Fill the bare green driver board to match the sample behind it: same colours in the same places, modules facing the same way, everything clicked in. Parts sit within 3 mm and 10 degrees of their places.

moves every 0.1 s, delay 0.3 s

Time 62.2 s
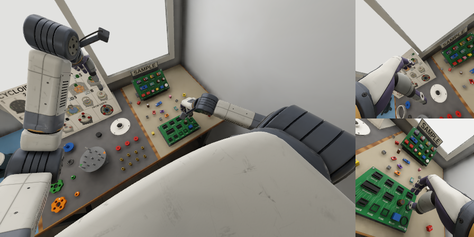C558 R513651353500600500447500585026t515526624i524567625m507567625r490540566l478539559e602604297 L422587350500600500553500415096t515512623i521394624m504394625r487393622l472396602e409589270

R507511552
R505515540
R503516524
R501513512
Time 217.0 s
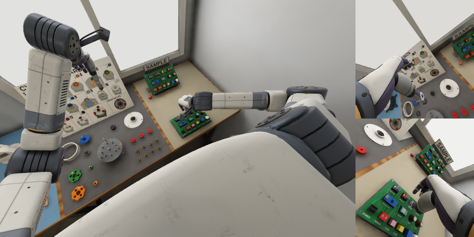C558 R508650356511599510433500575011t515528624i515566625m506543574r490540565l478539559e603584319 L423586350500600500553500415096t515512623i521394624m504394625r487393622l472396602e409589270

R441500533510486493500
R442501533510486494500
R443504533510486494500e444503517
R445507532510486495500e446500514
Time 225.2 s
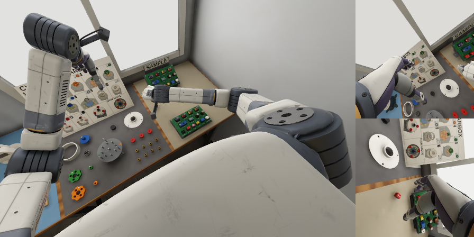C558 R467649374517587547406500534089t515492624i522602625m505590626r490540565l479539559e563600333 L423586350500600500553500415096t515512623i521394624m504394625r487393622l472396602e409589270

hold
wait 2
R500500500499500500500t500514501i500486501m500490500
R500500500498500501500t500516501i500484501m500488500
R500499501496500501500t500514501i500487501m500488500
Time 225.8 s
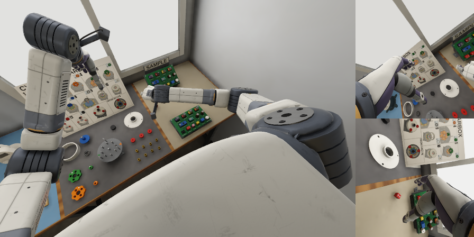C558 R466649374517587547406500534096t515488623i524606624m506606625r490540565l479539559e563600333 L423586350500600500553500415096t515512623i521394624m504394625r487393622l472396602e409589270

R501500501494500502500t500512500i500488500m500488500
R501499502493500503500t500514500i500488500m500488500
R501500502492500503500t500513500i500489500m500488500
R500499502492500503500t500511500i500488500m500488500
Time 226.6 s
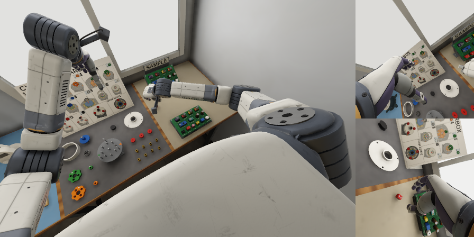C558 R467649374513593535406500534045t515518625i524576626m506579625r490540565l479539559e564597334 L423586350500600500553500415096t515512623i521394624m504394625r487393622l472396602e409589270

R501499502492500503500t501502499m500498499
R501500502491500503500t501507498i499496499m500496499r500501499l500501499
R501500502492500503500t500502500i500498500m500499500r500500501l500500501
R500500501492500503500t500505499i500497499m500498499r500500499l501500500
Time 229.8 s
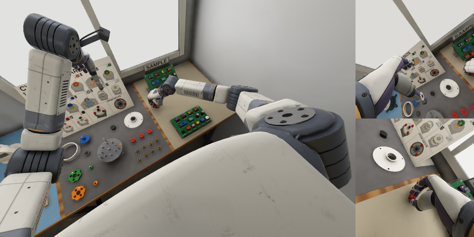C558 R467664375500600500406500535010t515534625i524560626m507559626r490540565l479539559e562598334 L423586350500600500553500415096t515512623i521394624m504394625r487393622l472396602e409589270

R501485499500501500500l500500498
R503475497500502500500m499492496r500500497l500500498
R507470492500503500500
R517471482499507500500t501514496r499500497l500501498
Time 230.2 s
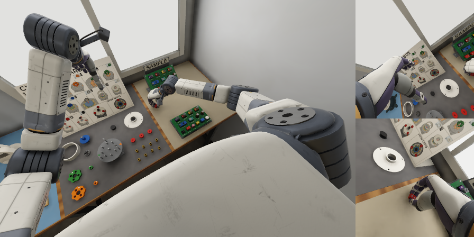C558 R467663375500600500406500535009t515534624i524559625m507558626r491540561l479540556e563598334 L423586350500600500553500415096t515512623i521394624m504394625r487393622l472396602e409589270

R528479470499512500500
R538489459500517500500
R543496453500520500500m500493497r500501499l500501498
R546499450500521500500
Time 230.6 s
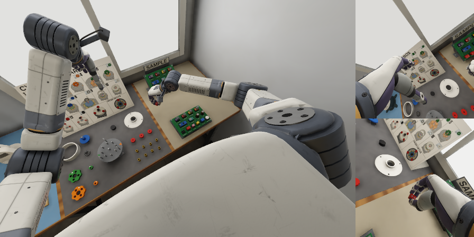C558 R472652370500600500409500541009t515534625i524559625m506558625r490540558l479540553e569595334 L423586350500600500553500415096t515512623i521394624m504394625r487393622l472396602e409589270

R546501450499521500500
R545504450499521500500r500501499
R544507452500520499500
R537512459500517499500e525496476
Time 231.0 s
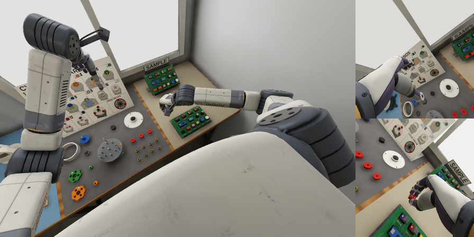C558 R488650351500600501423499564009t515534625i524559625m506558626r490541557l478542551e587595325 L423586350500600500553500415096t515512623i521394624m504394625r487393622l472396602e409589270

R530516467500514499500r500502499e518497481
R518517480499508500500e510500487
R509513490499504500500
R503508498
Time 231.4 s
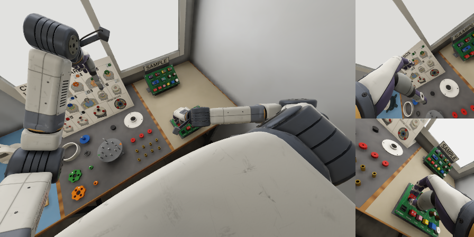C558 R504653334499600501442499582009t515534625i524559625m506558626r490542556l478542551e601593313 L423586350500600500553500415096t515512623i521394624m504394625r487393622l472396602e409589270

R500503499500500499500
hold
hold
hold
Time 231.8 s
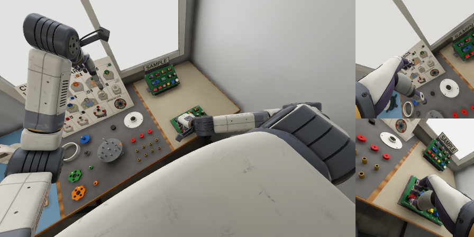C558 R508657330499600500447500585009t515534625i524559625m506558626r490543556l478542551e604593309 L423586350500600500553500415096t515512623i521394624m504394625r487393622l472396602e409589270

R501502501500498500500
R501503502500496500500
R501504502
R500504501500498500500
R500504500
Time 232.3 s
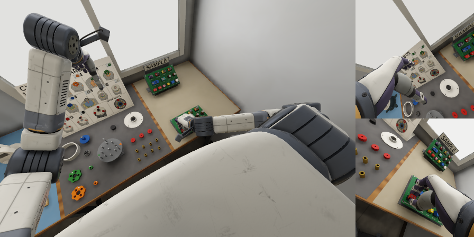C558 R508657329500600500447500585009t515534625i524559625m506558626r490543556l478542551e604593309 L423586350500600500553500415096t515512623i521394624m504394625r487393622l472396602e409589270

R500504500
R500503500
R500503500
R500502500
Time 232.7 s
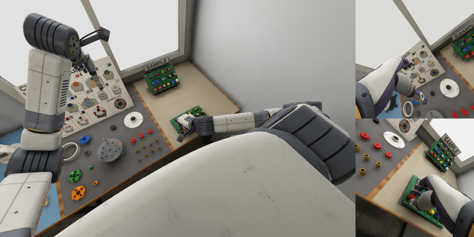C558 R508659330500600500443500582009t515534625i524559625m506558626r490543556l478542551e604592310 L423586350500600500553500415096t515512623i521394624m504394625r487393622l472396602e409589270

hold
hold
R500504500t503521492i498490497m499489495r500500501
R500506500t504529487i497486494m499485492
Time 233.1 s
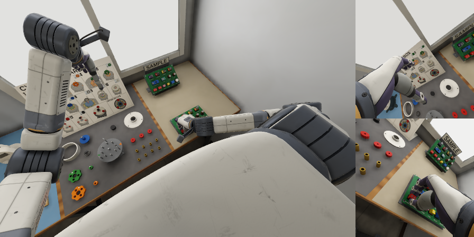C558 R508660330500600500443500582009t515534625i524559625m506558626r490543556l478542551e604593309 L423586350500600500553500415096t515512623i521394624m504394625r487393622l472396602e409589270

R500509501t504530486
R500512501r499500500
R500513501t504530487i498488495
R500514501
hold
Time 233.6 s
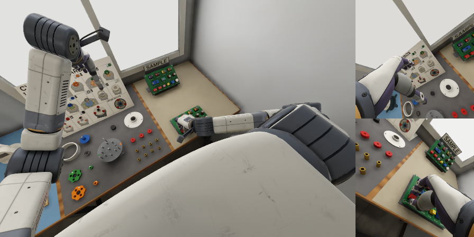C558 R508661331500600501443499582008t515534624i523558625m507557625r490543556l478542551e604593310 L423586350500600500553500415096t515512623i521394624m504394625r487393622l472396602e409589270

R501513501
R501508500
R501503500
R501500500
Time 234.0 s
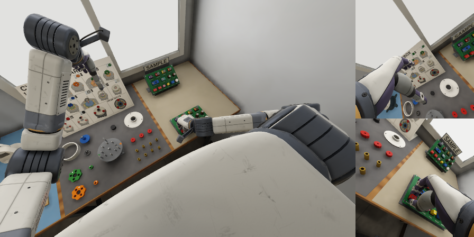C558 R508661331499600501443499582008t515534624i523557624m507556624r489543556l478542551e604594310 L423586350500600500553500415096t515512623i521394624m504394625r487393622l472396602e409589271

R501497500
hold
hold
hold
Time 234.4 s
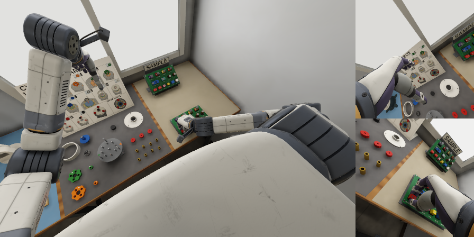C558 R508661330500600500443500582008t516534624i523558624m507556624r489543556l478542551e604593309 L423586350500600500553500415096t515512623i521394624m504394625r487393622l472396602e409589270

R500499500t502523491i499490496m498489495
R500500500t500508498i500497499m499496499
Rt500499500i500501500m500501500
Rt500497500i499503500m501503500
Rt500496500i499504500m501505500
hold
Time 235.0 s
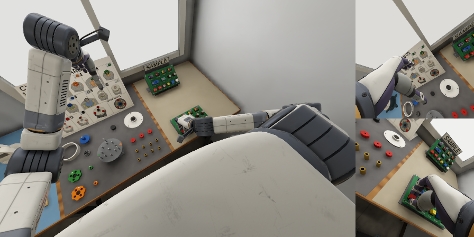C558 R508660330500600500443500582010t516533625i523559625m506557625r489543556l478542551e604593309 L423586350500600500553500415096t515512623i521394624m504394625r487393622l472396602e409589270

Ri500501500m500503500r500499501l500499501
Rr500500502
Ri501500501m499501500r501497504l501498505
R500497500i501501501r500498507l501499504
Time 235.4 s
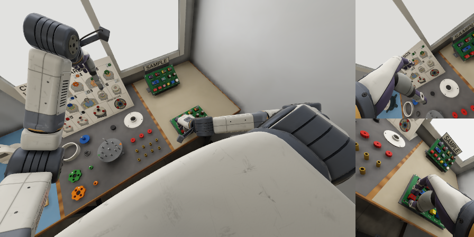C558 R508660330500600500443500582018t516530625i522563625m508562625r489543556l478542551e604593309 L423586350500600500553500415096t515512623i521394624m504394625r487393622l472396602e409589270

R501494501t500495499i501506500m499506500l501498504
R505487504t499483500i500518500m500518500r500500504l501499503
R511482509500501500500t499472500i500529500m500528500r500500502
R519476517t500466499i500535499m500534500r500500502l500500502
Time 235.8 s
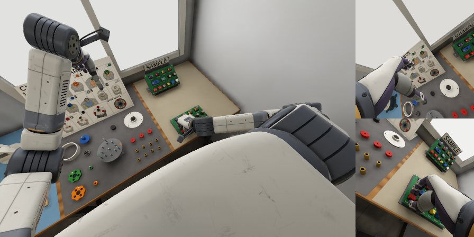C558 R508660330500600500443500582019t516529625i523563626m507563625r490540561l479539555e604593309 L423586350500600500553500415096t515512623i521394624m504394625r487393622l472396602e409589270

R526473524t500474498i500525498m500526500
R533471530
R537470534500501500500l500501501
R539470536
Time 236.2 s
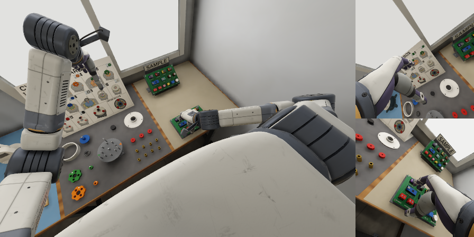C558 R514652335500600500444500583087t515496625i524599626m507598626r490540566l479538559e608585312 L423586350500600500553500415096t515512623i521394624m504394625r487393622l472396602e409589270

R539471536
R536473533
R532477528
R524484521499501500500
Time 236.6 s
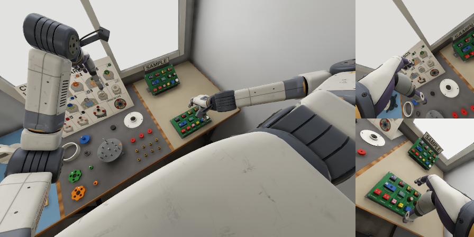C558 R526642346500600500445500583096t515488623i524606624m507607626r490540566l478539560e615558316 L423586350500600500553500415096t515512623i521394624m504394625r487393622l472396602e409589270

R517490515
R508496508
hold
R500500500
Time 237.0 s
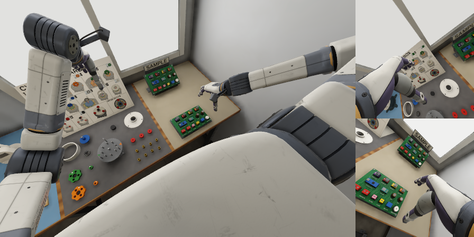C558 R540632358500600500445500584096t515488623i524606624m507607626r490540566l478539560e615533316 L423586350500600500553500415096t515512623i521394624m504394625r487393622l472396602e409589270

hold
hold
hold
hold
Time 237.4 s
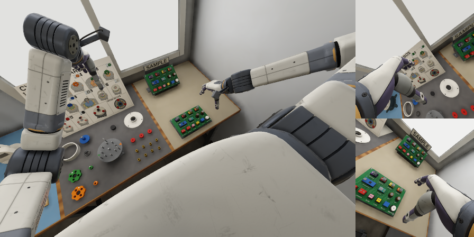C558 R541631360500600500445500584096t515488623i524606624m507607626r490540566l478539560e614530316 L423586350500600500553500415096t515512623i521394624m504394625r487393622l472396602e409589270

hold
hold
hold
hold
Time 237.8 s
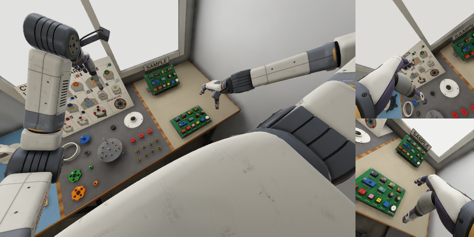C558 R541631360500600500445500584096t515488623i524606624m507607626r490540566l478539560e614530316 L423586350500600500553500415096t515512623i521394624m504394625r487393622l472396602e409589270

hold
hold
hold
hold
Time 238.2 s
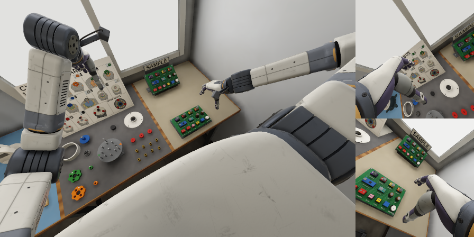C558 R541631360500600500445500584096t515488623i524606624m507607626r490540566l478539560e614530316 L423586350500600500553500415096t515512623i521394624m504394625r487393622l472396602e409589270

done
